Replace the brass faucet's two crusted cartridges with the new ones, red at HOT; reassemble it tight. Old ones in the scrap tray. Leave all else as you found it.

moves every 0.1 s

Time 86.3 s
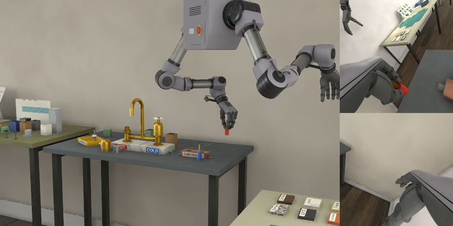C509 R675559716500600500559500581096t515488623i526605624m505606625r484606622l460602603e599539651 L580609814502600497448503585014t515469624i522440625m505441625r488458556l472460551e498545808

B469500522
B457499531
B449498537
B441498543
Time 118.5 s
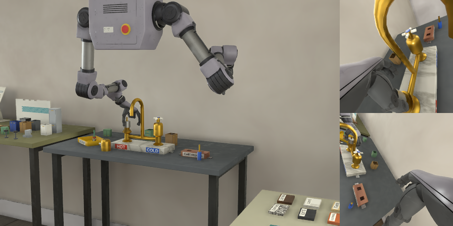C509 R570559793500600500490500599096t515488623i526605624m505606625r484606622l460602603e556539695 L450613864500600499405500468073t515498625i524409626m505409625r489460565l473462559e401555783

L499501518l500500501
L493499527t499501500
L502499527t495498500i500499500
L515499521t495494501
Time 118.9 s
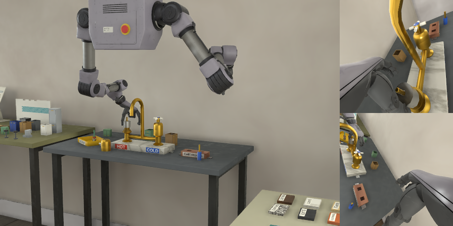C509 R569560794500600500490500599096t515488623i526605624m505606625r484606622l460602603e556539695 L448613874499600500405499468083t514506623i525408626m505407625r489460566l473462559e403554791

L524499514t497491501
L528500499t501491501
L525501485t504491501
L512502474t505494501
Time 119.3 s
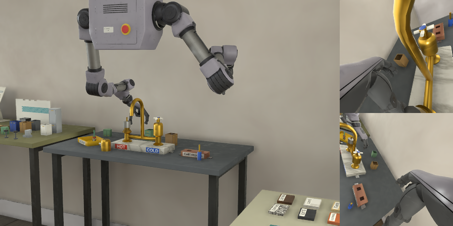C509 R569559794500600500490500599096t515488623i526605624m505606625r484606622l460602603e556539695 L459613873500600500405500469073t511495624i525407626m505407625r489460566l473462559e412553793

L496502470500500500500t506498501
L482503477t506502500
L474504490t504507500
L472504503t500510499
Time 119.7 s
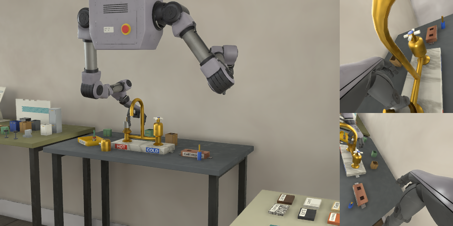C509 R570559793500600500490500599096t515488623i526605624m505606625r484606622l460602603e557539695 L455613866500600500405500468067t521489625i525407626m505407625r489460566l473462559e407555785

L476502514t495512499
L487501522t493511499
L500499526t492504499
L514499522t491498500
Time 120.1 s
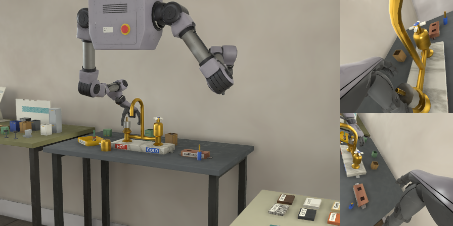C509 R569560794500600500490500599096t515488623i526605624m505606625r484606622l460602603e556539695 L448613874499600500405499468085t518507623i525407626m505407625r489460566l473462559e403554791

L523499515t492494500
L528499500t496493501
L526500486t500493501
L513502480t503495501
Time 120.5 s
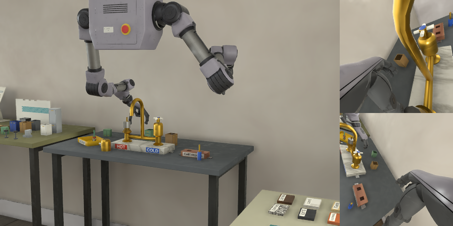C509 R569559794500600500490500599096t515488623i526605624m505606625r484606622l460602603e556539695 L459613873500600500405500469076t509498624i525407626m505407625r489460566l473462559e412553793

L502502480t506498501
L494502483t506501500
L490503484t506505500
L487503487t505507500
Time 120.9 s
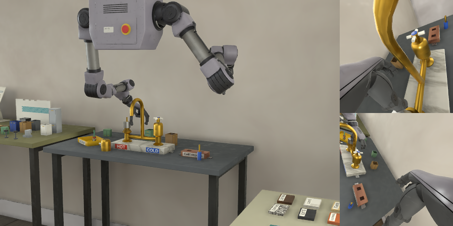C509 R570559794500600500490500599096t515488623i526605624m505606625r484606622l460602603e557539695 L459613868500600500405500469070t515492625i525407626m505407625r489460566l473462559e411555786

L484503490t502509499
L483502495t499509499
L483501499t497509499
L485500503t496507499
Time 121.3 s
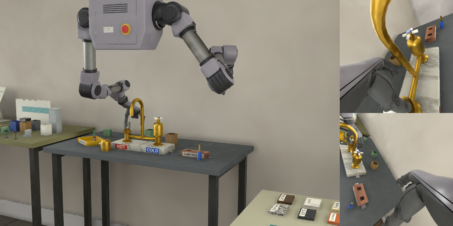C509 R569560793500600500490500599096t515488623i526605624m505606625r484606622l460602603e557539695 L452613865500600500405500468079t519501624i525407626m505407625r489460566l473462559e405555784

L486500507t495505499
L489500510t496502499
L492500511t496499500
L495500512t498498500
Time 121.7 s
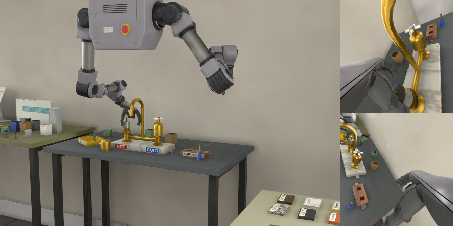C509 R569560794500600500490500599096t515488623i526605624m505606625r484606622l460602603e557539695 L447613869500600500405500468082t514504624i525407626m505407625r489460566l473462559e401554787

L498499513t499496500
L502500513t501496501
L506500512t501496501
L509500510t502496501
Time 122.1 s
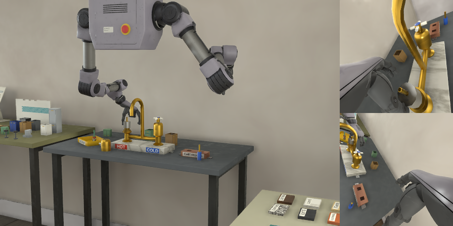C509 R569560794500600500490500599096t515488623i526605624m505606625r484606622l460602603e556539695 L448613874500600500405500469081t513503624i525407626m505407625r489460566l473462559e402553792

L512500508
L514500505t502494501
L515500501t503495501
L515500497t503494501
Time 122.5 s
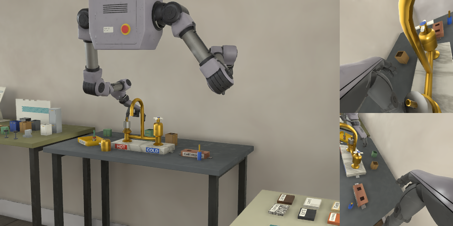C509 R569560794500600500490500599096t515488623i526605624m505606625r484606622l460602603e556539695 L454613877500600500405500469078t513500624i525407626m505407625r489460566l473462559e408553795

L515501493t504495501
L513501489
L510502485t505499500
L504502483t505502500
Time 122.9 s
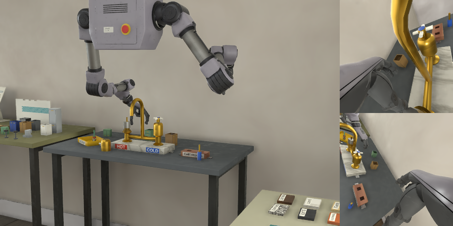C509 R569559794500600500490500599096t515488623i526605624m505606625r484606622l460602603e556539695 L459613873500600500405500469071t515493625i525407626m505407625r489460566l473462559e412554792

L500502483t504504499
L496503483t503506499
L492502486t501507499
L488502488t499508499
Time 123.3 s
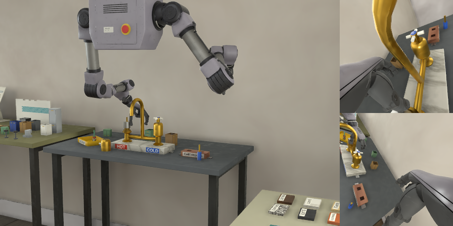C509 R569559794500600500490500599096t515488623i526605624m505606625r484606622l460602603e557539695 L458613867500600500405500469072t519494625i525407626m505407625r489460566l473462559e411555786

L485502491t498508499
L484501495t496508499
L482500500t495507499
L472499505t495505499
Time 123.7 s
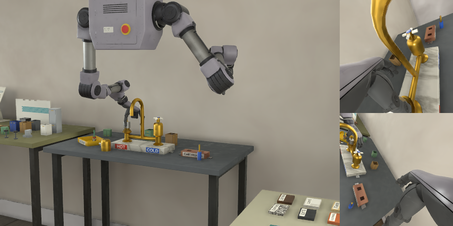C509 R569560794500600500490500599096t515488623i526605624m505606625r484606622l460602603e557539695 L452613865500600500405500468079t519501624i525407626m505407625r489460566l473462559e405555784

L464498507500498500500t494503500
L474498505500484500500t498499500
L491500501500470500500t500496501
L501501498500463499500t501495501
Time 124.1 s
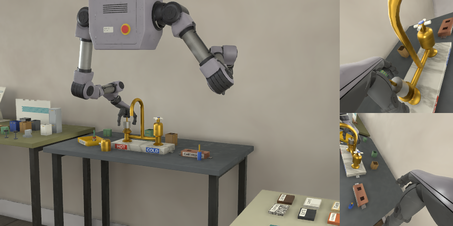C509 R569560793500600500490500599096t515488623i526605624m505606625r484606622l460602603e556539695 L442613867500600500419500442079t514502624i525407626m505407625r489460566l473462559e396555780

L501500500500464500500
L500500500501478500500
L501500500501491500500
L500500500
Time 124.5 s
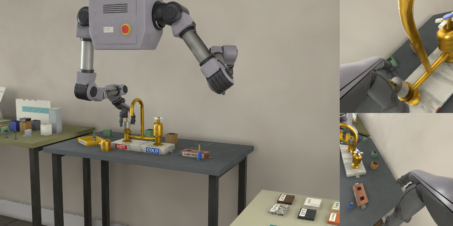C509 R569560794500600500490500599096t515488623i526605624m505606625r484606622l460602603e556539695 L442613867501600500438500422077t514499625i525407626m505407625r489460566l473462559e402556772

hold
hold
hold
Lt501499500i500503500m500503500
Lt501497500i500504500m500505500
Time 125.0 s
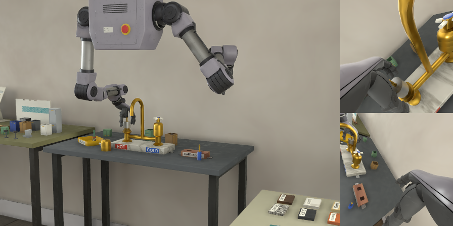C509 R569560794500600500490500599096t515488623i526605624m505606625r484606622l460602603e556539695 L442613867500600500438500422075t515499625i525409626m505409625r489460566l473462559e402556772

Li500504500m500505500
Lt500497500i500504500m500505500
Lt500497500i500505500m500505500
Lt500497500m500505500
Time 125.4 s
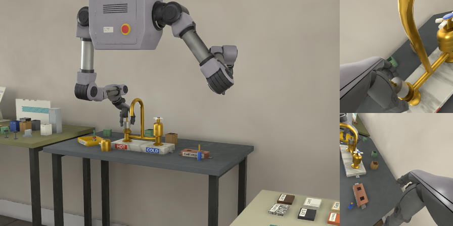C509 R569560794500600500490500599096t515488623i526605624m505606625r484606622l460602603e556539695 L442613867500600500438500422065t515495625i524414625m505415625r489460566l473462559e402556772

Lt500497500i500505500m500505500
Lt500497500i500505500m500505500
Lt500497500i500505500m500505500
Lt500497500i500505500m500505500
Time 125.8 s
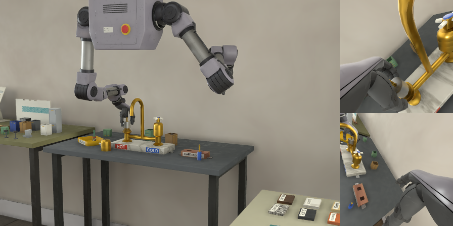C509 R569560794500600500490500599096t515488623i526605624m505606625r484606622l460602603e556539695 L442613867500600500438500422057t515492625i524420625m505421625r489460566l473462559e402556772

Lt500497500i500505500m500505500
Lt500496500i500505500m500505500
Lt500496500i500505500m500505500
Lt500496500i499505500m500505500
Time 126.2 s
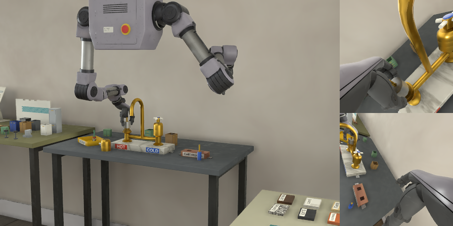C509 R569560794500600500490500599096t515488623i526605624m505606625r484606622l460602603e556539695 L442613867500600500438500422045t515487625i523426625m505428626r489460566l473462559e402556772

Lt500495500i499505500m500505500
Lt499495500i499505500m500501500
Lt499495500i500501500
Lt500494500
Lt500498500
